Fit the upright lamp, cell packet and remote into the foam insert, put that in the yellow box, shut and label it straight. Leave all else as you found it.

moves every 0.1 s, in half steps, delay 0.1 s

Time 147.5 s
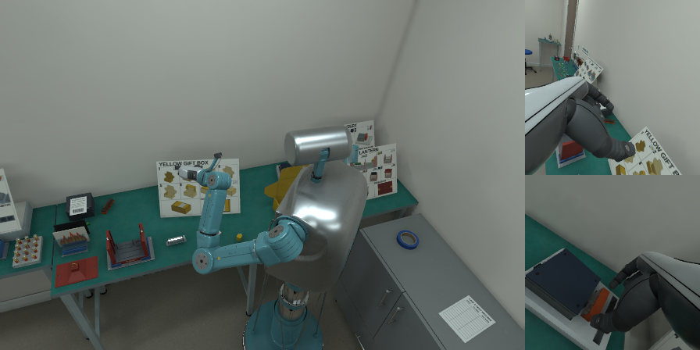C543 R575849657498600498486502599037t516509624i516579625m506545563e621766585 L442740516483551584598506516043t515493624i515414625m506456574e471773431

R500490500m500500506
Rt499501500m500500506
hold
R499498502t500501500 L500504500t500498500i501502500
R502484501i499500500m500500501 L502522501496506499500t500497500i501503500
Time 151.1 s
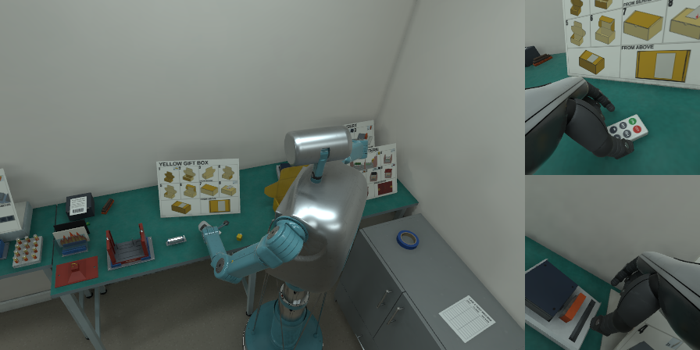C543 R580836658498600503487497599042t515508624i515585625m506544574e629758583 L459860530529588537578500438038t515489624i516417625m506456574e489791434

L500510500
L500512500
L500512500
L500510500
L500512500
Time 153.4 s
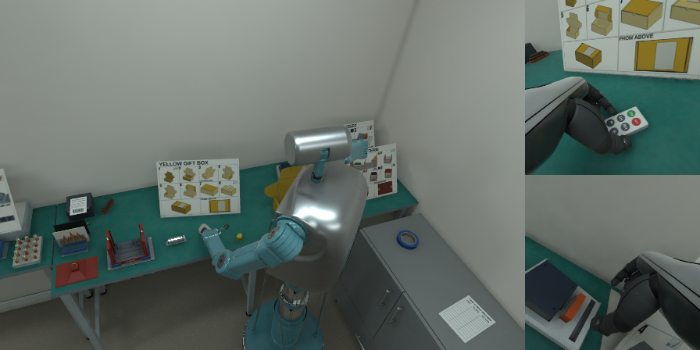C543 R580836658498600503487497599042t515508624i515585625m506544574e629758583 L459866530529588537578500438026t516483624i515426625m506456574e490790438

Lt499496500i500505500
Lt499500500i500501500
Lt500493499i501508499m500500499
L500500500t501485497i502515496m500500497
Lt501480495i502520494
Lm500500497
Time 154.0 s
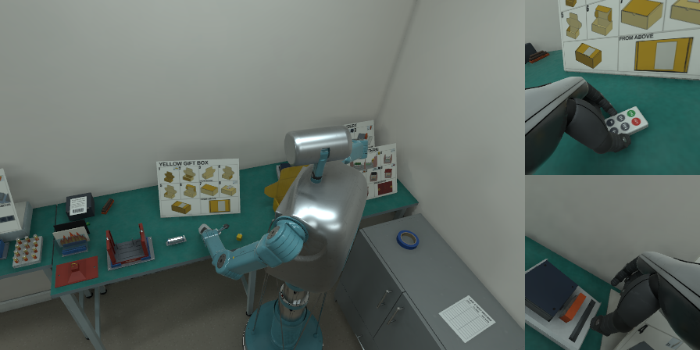C543 R580836658498600503487497599042t515508624i515585625m506544574e629758583 L459865530529588537578500438022t515480624i515430625m506456572e490790438

R497498497t500497500i501503500 L502496501t501486497i502513497m500500497
R481492486499500502500t500492500i501509500 L502478501t501490499i502508499m500500497
R463484470500500506500t500486500i500514500 L500458500m500500497
R443474454499498510500t500484499i500513499 L498446501499498498500i501509498m500500497
R430468441498498512500t500487498i500512498 L497442503498494493500m500500497
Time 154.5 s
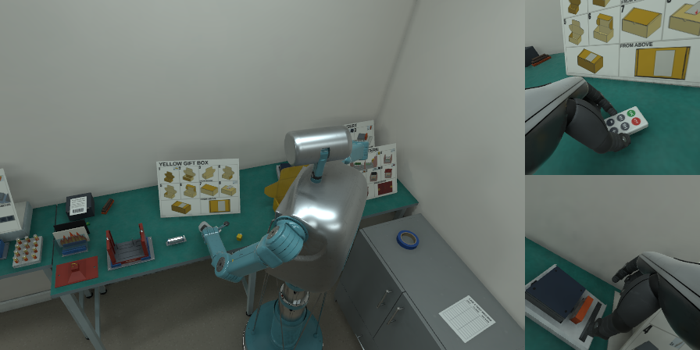C543 R574834653495600503487496599058t515497625i515597626m506544574e630759582 L459860530529588537578500438022t516480624i515429626m506456567e489791435

R423466437498498512500e503512490 L495444509498486485500
R420466434500498515500e497512495 L492450512498480479500m500500497
R420466434498498514500t500499500 L491454516497478474500
R420466434498498514500 L493454517496478472500
R420466434498498514500 L493456515496476472500
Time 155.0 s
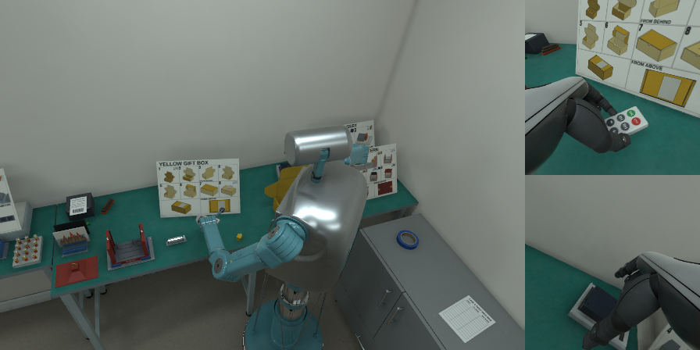C543 R553824636483598502486496599073t515487623i515606624m506544574e630763580 L458846533538583540585484450022t516480625i515430625m506456563e487790434

R420466434498498514500 L492456512495476474500
R418464434498498514500e471516514 L497456511495476474500
R418464434498498514500 L497454511497476474500
R420466434498496512500 L497454510497476474500
R421468435498496512500 L500454508495476474500
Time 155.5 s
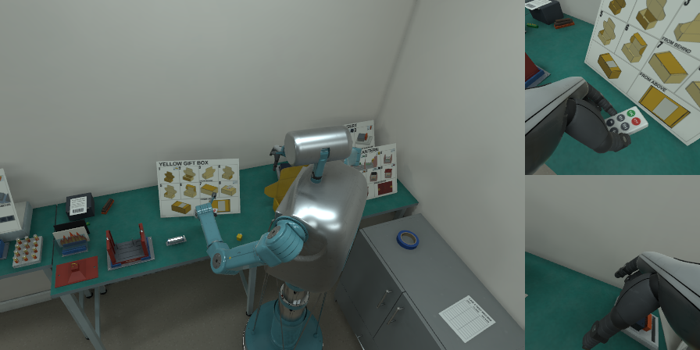C543 R531815619470596501485495599072t515488623i515606624m506544574e623768582 L457833536548574547588461471022t516480625i515430625m506456563e485787439

R423472431500498515500 L500456508496476472500
R426476426500498515500 L500456508496476472500e487482515
R428480418498498514500 L502454507495478474500
R432484415498498514500e439550480 L502454507495478474500
R434488413497496516500e437550473 L500456506497478474500
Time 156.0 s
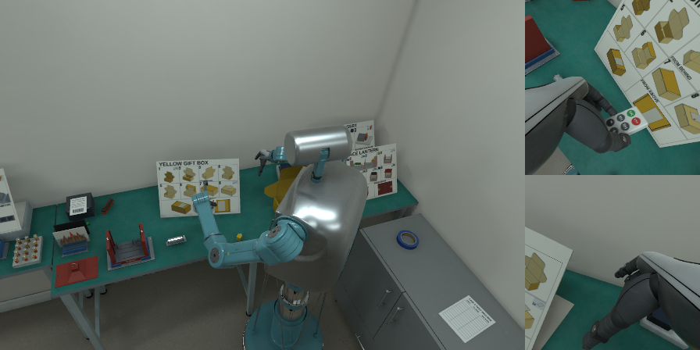C543 R511808599459591499484494599072t515488623i515606624m506544574e608780581 L457821539554563556579440491022t516480625i515430625m506456563e483783443

R437490412497496516500e438552465 L500460506497478476500
R437492410498498514500e434552457 L501466504497482480500
R437490410500498515500e431544452 L501476504498488487500
R437490410500498515500e432540448 L501490502498494493500
R437492410498498514500e433534446
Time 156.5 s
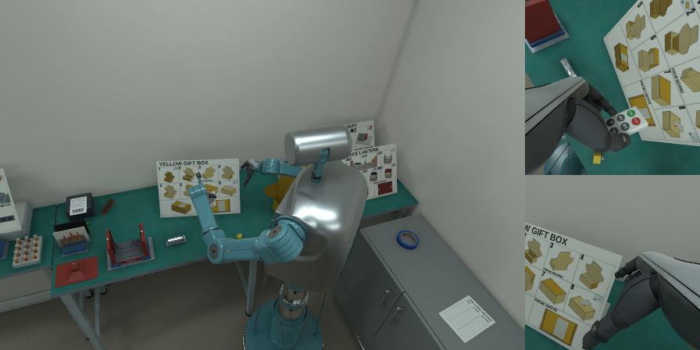C543 R493805575447585498483492598072t515488623i515606624m506544574e591793571 L458812540555555563568427505022t516480625i515430625m506456563e482780446

R435492410498498514500e433528444 L500498500
R437492410500498515500e438524442
R438492413500496515500e442518443
R441492418498496514500e445512446
R453492434498498512500e457506456 L500500500
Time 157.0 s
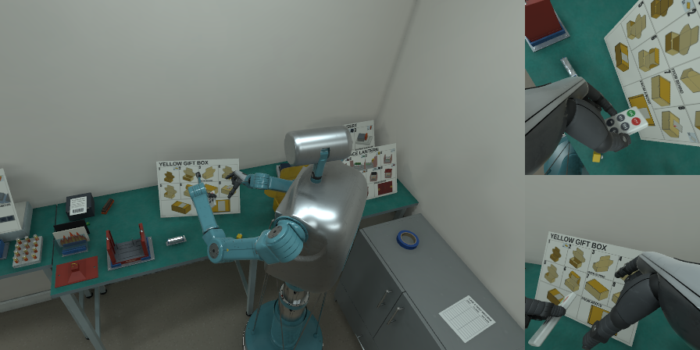C543 R476802552437578496482491598072t515488623i515606624m506544574e573800556 L458812540555555563567426505022t516480625i515430625m506456563e481780447

R468496453500500508500
R482498476
R494500492
hold
hold
R490512497498498501500
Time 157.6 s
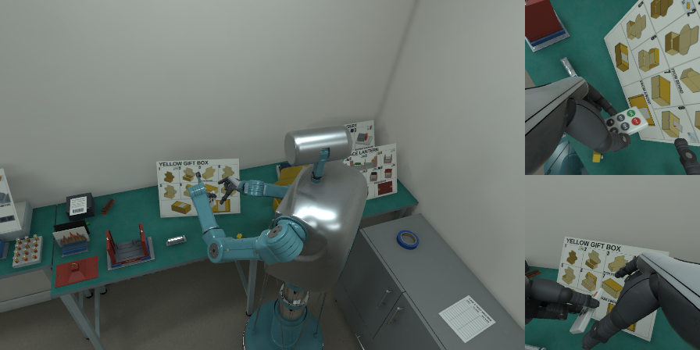C543 R470801543433574496482490598072t515488623i515606624m506544574e566801549 L458812540555555563567426505022t516480625i515430625m506456563e481780447

R479526494
R475530494499500502500e488496507
R476524495e482490520
R480522498e485492514
R484520499e491496503
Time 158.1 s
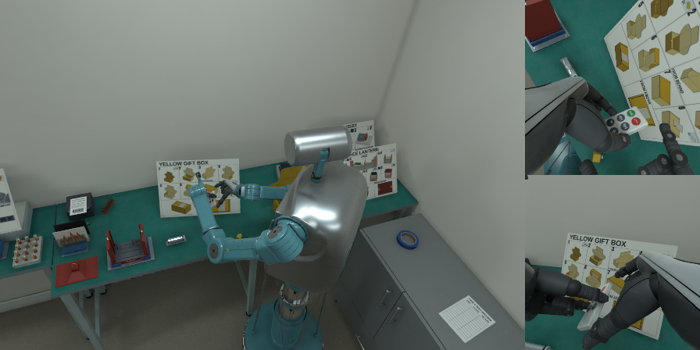C543 R465807542432573495482491598072t515488623i515606624m506544574e564801550 L458812540555555563567426505022t516480625i515430625m506456563e481780447

R490512499
hold
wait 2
Rt500505501i500495501
hold
Rt500504501i500496501
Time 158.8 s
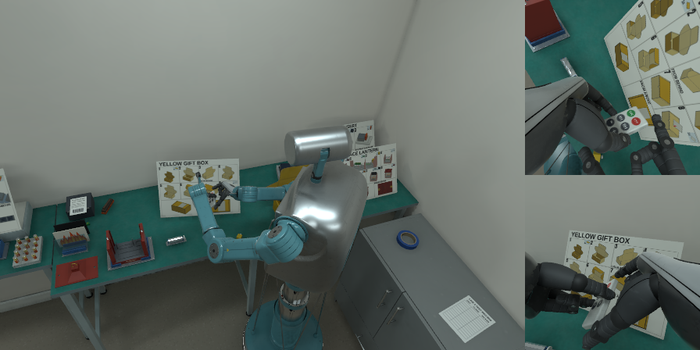C543 R463809542432573495482491598071t515489623i515604624m506544574e562800550 L458812540555555563567426505022t516480625i515430625m506456563e481780447

Rt500507501i500493501
Rt500506500i500493500
Ri500494500
Rt500499500i500499500
Rt500507502i500492502m500500499
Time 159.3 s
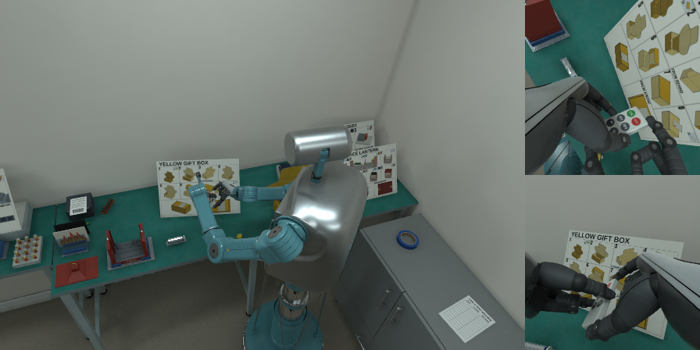C543 R463809542432573495482491598058t516497624i515596625m506544574e562800550 L458812540555555563567426505022t516480625i515430625m506456563e481780447

Rt500515502i500484502m500500497
Rt500521501i500479501
Ri501480501m500500497
Ri501480501m500500497
Rm500500497
Rm500500497
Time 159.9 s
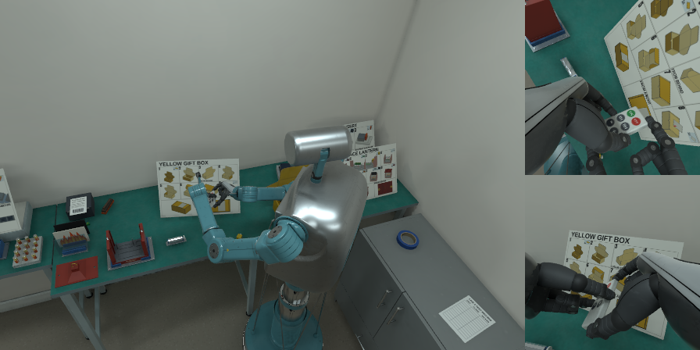C543 R463809542432573495482491598055t515499625i515594626m506544569e562800550 L458812540555555563567426505022t516480625i515430625m506456563e481780447

Rm500500497 Lt501492499i501507499m500499500
Lt500497500i500502500
Rm500500497 Lt500501500i500499500m500501500
Lt500501500i500499500m500501500
L498498499t500502500i500498500
Rm500501498 L490492491t500502500i500498500
L483484480t500505500i500494500m500500502
